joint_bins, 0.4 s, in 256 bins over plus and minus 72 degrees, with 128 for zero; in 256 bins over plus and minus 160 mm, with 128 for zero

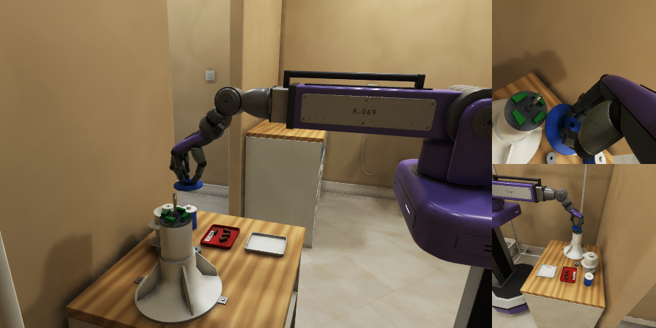R joints -2 90 21 6 -54 -11, 657 53 301, 0 0 -100, 98 19 0, 17, tips 16 31 121, 21 61 123, 4 64 123, -12 58 120, -28 60 108. Torso joints 700. Camera 304 723 584, 27 -91 -30, -96 -29 2

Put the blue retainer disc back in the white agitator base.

113 130 133 104 126 168 5 128 128 128 128 128 128 128 128 128 128 128 128 128 128 128 128
